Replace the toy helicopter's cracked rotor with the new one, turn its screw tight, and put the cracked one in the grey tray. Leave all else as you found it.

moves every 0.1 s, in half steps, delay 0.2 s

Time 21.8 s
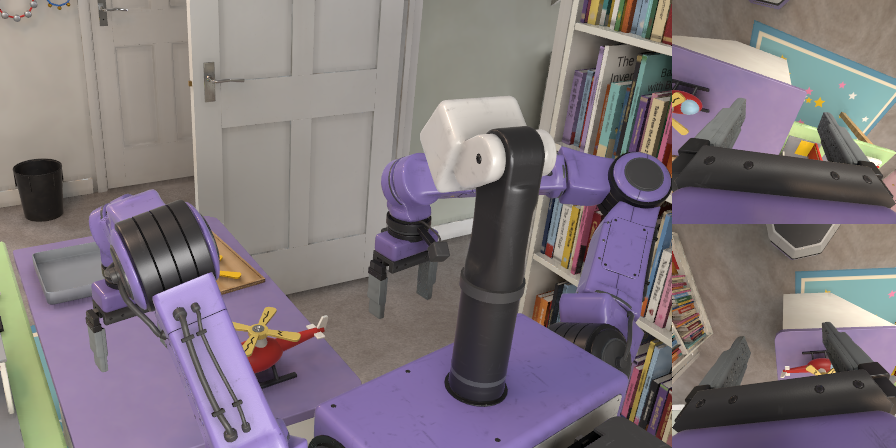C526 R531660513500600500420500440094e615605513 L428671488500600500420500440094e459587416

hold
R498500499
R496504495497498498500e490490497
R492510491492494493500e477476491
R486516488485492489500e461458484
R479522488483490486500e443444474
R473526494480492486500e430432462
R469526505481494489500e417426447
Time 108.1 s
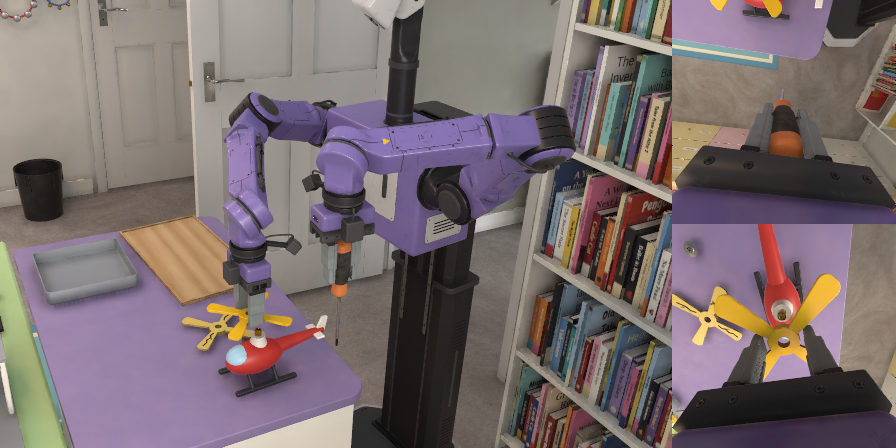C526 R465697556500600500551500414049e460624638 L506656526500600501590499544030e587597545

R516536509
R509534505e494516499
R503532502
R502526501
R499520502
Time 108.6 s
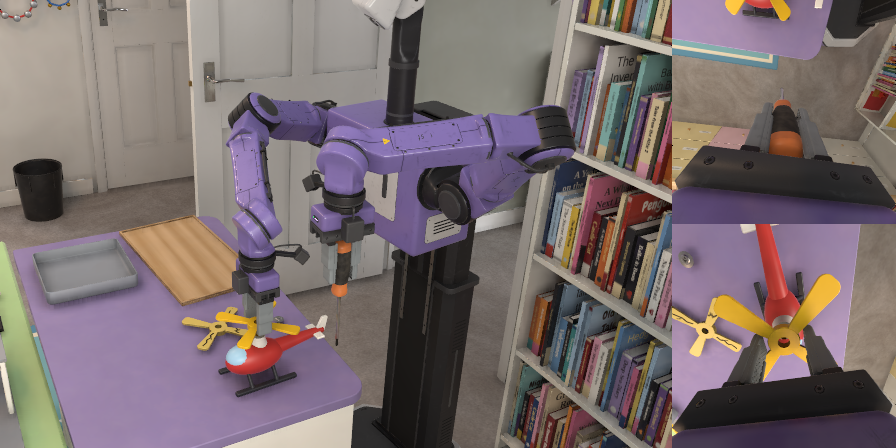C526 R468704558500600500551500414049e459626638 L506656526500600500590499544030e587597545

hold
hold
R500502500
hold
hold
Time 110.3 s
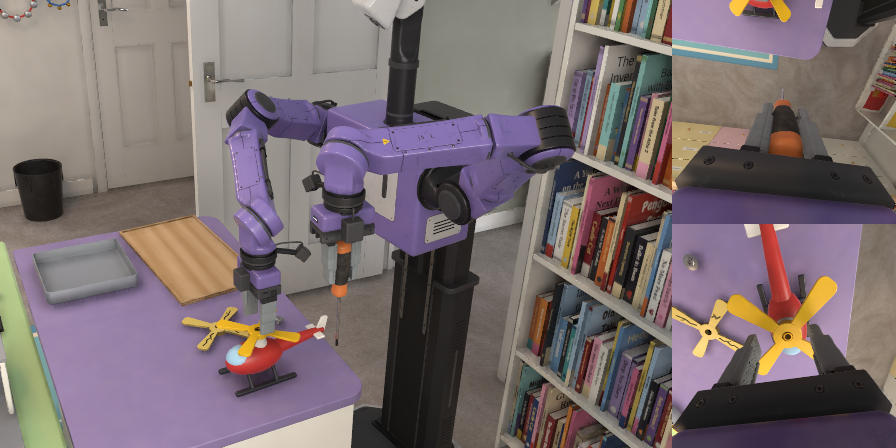C526 R469700561500600500550500414064e458620641 L506656526500600501590499544030e587597545

R517494618501504498500e456442581
R518508624501504498500e463448580
R519522622e469458574
R516544611503502499500e473476558
R514564600503502499500e477492540
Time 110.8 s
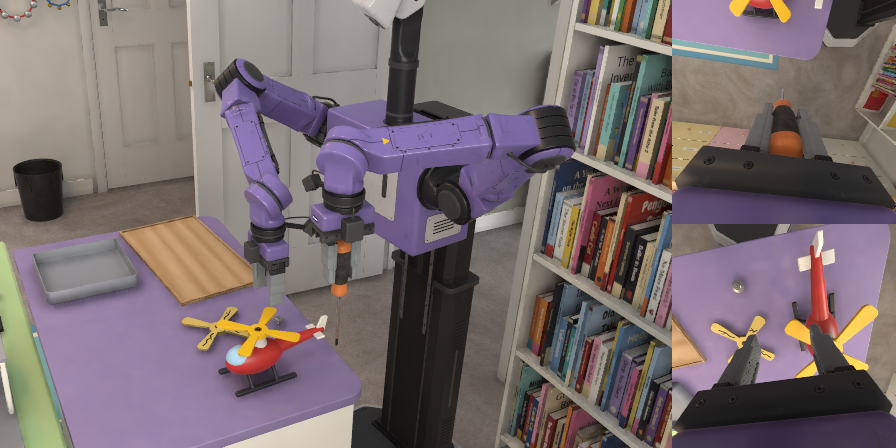C526 R472699584500600499549499413064e449609657 L506656526500600501590499544030e587597545

R513580586e481506521
R511584573501502498500e486512508
R509572556e490512501
R506552541500502500500e494510499
R505530524
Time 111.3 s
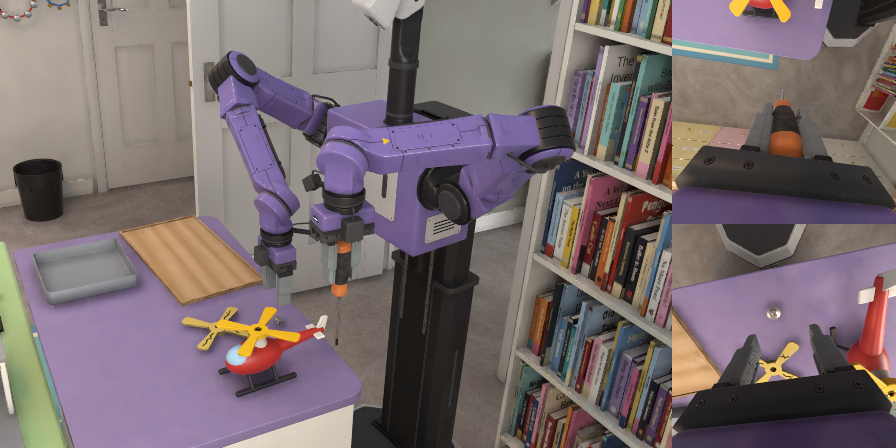C526 R475714602500600500547500412064e446609662 L506656526500600501590499544030e587597545

hold
hold
hold
hold
R500518500500500500478
R500536500
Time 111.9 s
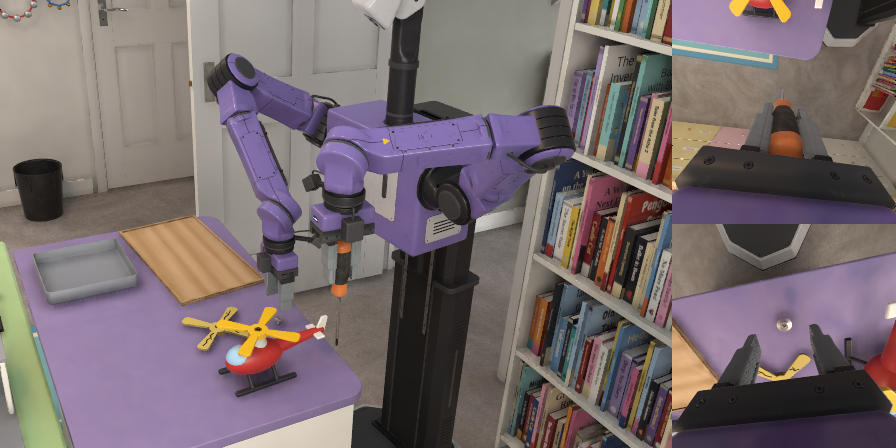C526 R475718604500600500547500412064e445609662 L506656526500600500590499544030e587597545

R502554501
R500560500e498534471
R502552501
R500540500500500500500
R500522500
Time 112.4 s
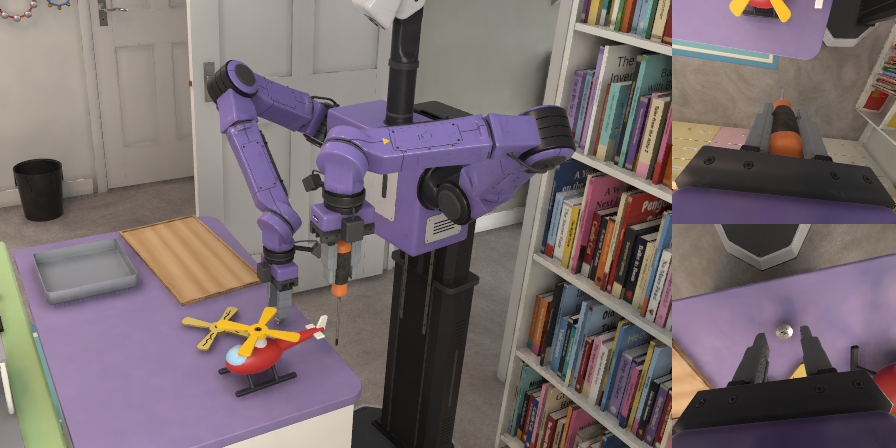C526 R476727604500600500547500412042e445615657 L506656526500600500590500544030e587597545

hold
hold
hold
R499500502500500500460
R499500502500500500460
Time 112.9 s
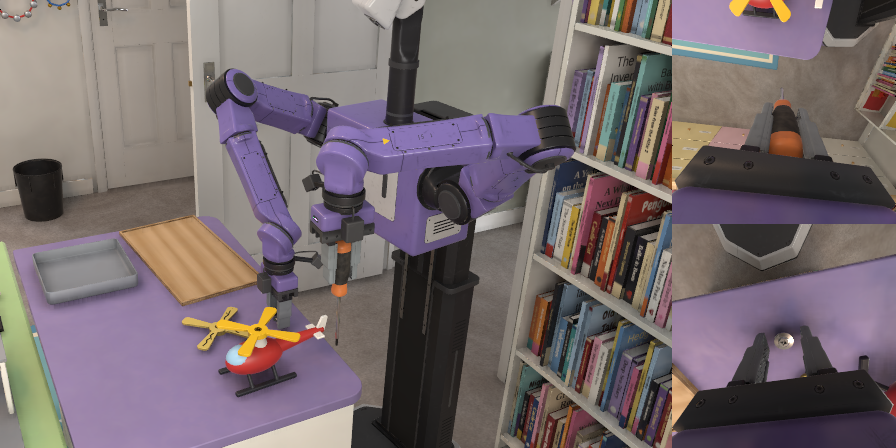C526 R476731604500600500547500412042e445616655 L506656526500600500590499544030e587597545

R500500500500500500475
hold
R502498501
R502492501
R500480500
R500454500
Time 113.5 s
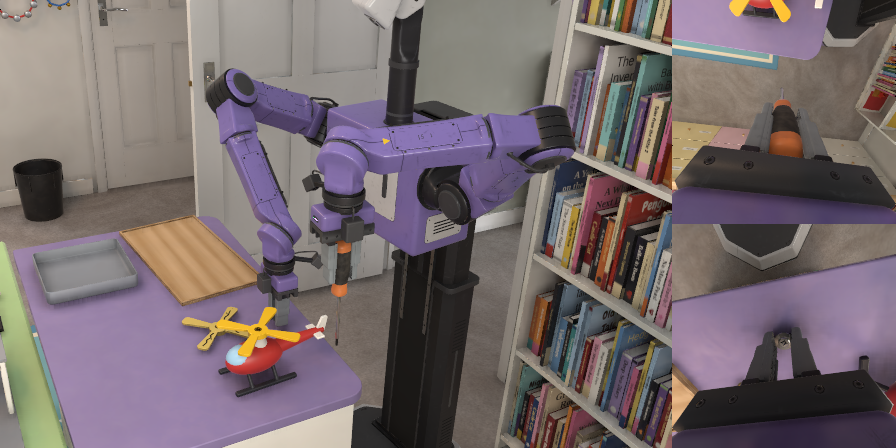C526 R476730604500600500547500412022e446616656 L506656526500600500590499544030e587597545

R499428497500498500500e498464536
R498402487500492500500e497460542
R494388474500486500500e498464540
R493384452503474499500e501474526
R490390429503464499500e504490505
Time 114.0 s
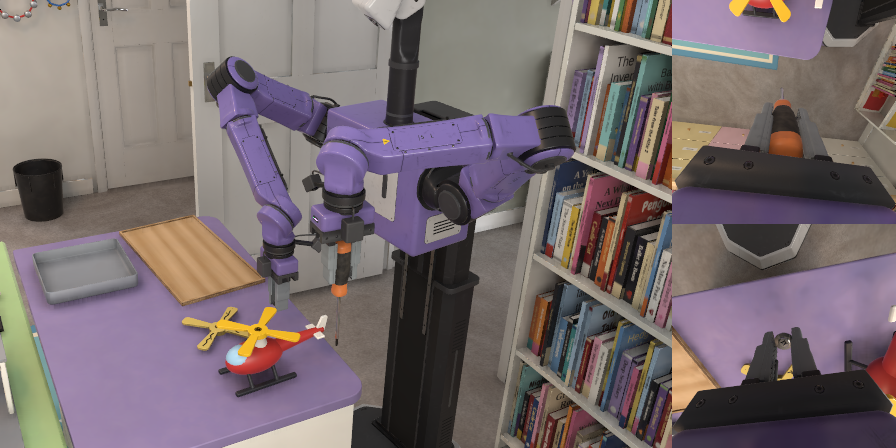C526 R475715603500600500550500413022e445609662 L506655526500600500590499544030e587597545

R488406410502452501500e508510479
R486426393500444500500
R482454379500436500500
R481474369500432500500
R480488366498430499500
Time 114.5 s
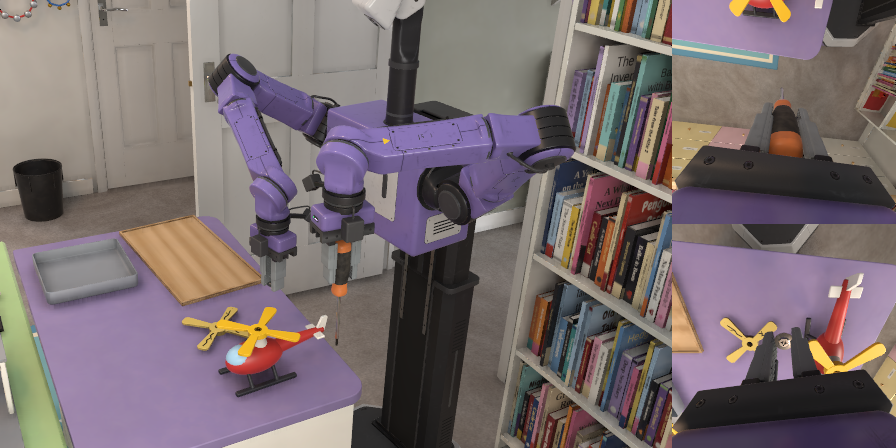C526 R472697584500600501576501435022e447611658 L506655526500600500590500544030e587597545

R482494372497432501500e540578415
R486498397497444501500e538570430
R489500427497460501500
R495500458497478501500
hold
